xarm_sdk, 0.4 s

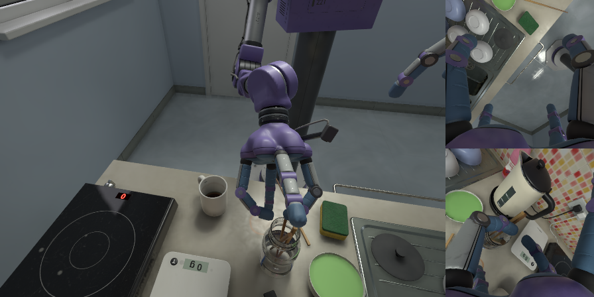R 829 -366 1013, 81 -6 -58, -10 -99 -3, 16, tips 0 -18 163, 145 0 158, 0 18 163, -144 0 159. L 736 -39 1190, 0 0 -100, -41 -91 0, 195, tips 0 110 179, 110 0 179, 0 -110 179, -110 0 179. Camera 1048 -476 1406, -73 3 -68, 7 100 -3
right.set_servo_cartesian([829.4, -366.0, 1012.6, -176.7, -54.2, -8.5])
right.set_gripper_position(71)
right.move_thumb(0.0, -17.8, 162.7)
right.move_index(144.9, 0.0, 158.2)
right.move_middle(0.2, 18.1, 162.9)
right.move_ring(-144.2, 0.0, 159.3)
left.set_servo_cartesian([736.3, -38.6, 1189.9, -180.0, 0.0, -24.2])
left.set_gripper_position(850)
left.move_thumb(0.0, 109.8, 178.8)
left.move_index(109.9, 0.0, 178.8)
left.move_middle(0.0, -109.9, 178.8)
left.move_ring(-109.9, 0.0, 178.8)

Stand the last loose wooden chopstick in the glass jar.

right.set_servo_cartesian([826.2, -362.7, 1040.0, -182.4, -54.1, -1.4])
right.set_gripper_position(105)
right.move_thumb(0.0, -21.8, 162.7)
right.move_index(145.9, 0.0, 157.2)
right.move_middle(0.2, 22.1, 162.9)
right.move_ring(-146.6, 0.0, 156.9)
left.set_servo_cartesian([736.3, -38.7, 1189.9, -180.0, 0.0, -24.2])
